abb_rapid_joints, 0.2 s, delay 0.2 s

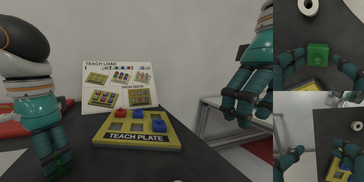R joints 110 74 -98 122 -76 72 137, 382 -202 145, 0 2 -100, -32 95 2, 56, tips 0 -37 145, 12 36 147, -12 35 147. L joints 95 72 -100 128 -94 65 133, 347 211 39, 0 -1 -100, 53 85 -1, 55, tips 0 36 145, 12 -35 146, -12 -36 147. Torso joints 482. Base. Head 5 15. Camera 201 8 236, 96 8 -26, 9 -100 0
T_ROB_R: MoveAbsJ [110.4,73.7,-97.7,121.7,-75.8,72.1,137.4], vmax, fine, tool0;
T_ROB_R: g_MoveTo 55.5;
T_ROB_R: Set_thumb [0.0,-36.9,145.3];
T_ROB_R: Set_index [11.5,36.1,147.1];
T_ROB_R: Set_middle [-11.5,35.3,146.5];
T_ROB_L: MoveAbsJ [95.4,71.5,-99.6,127.7,-93.7,64.7,133.3], vmax, fine, tool0;
T_ROB_L: g_MoveTo 54.9;
T_ROB_L: Set_thumb [0.0,36.4,145.4];
T_ROB_L: Set_index [11.5,-35.4,146.3];
T_ROB_L: Set_middle [-11.5,-35.7,146.6];
Set_torso [481.7];
Set_base [0.0,0.0,0.0];
Set_head [5.0,15.0];

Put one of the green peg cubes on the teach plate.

T_ROB_R: g_MoveTo 55.7;
T_ROB_R: Set_thumb [0.0,-37.2,145.3];
T_ROB_R: Set_index [11.5,36.4,147.1];
T_ROB_R: Set_middle [-11.5,35.7,146.5];
T_ROB_L: MoveAbsJ [94.6,70.9,-99.9,127.3,-94.6,64.4,133.6], vmax, fine, tool0;
T_ROB_L: g_MoveTo 53.5;
T_ROB_L: Set_thumb [0.0,34.6,145.3];
T_ROB_L: Set_index [11.5,-33.2,146.3];
T_ROB_L: Set_middle [-11.5,-33.4,146.5];
Set_base [-0.1,0.2,0.0];
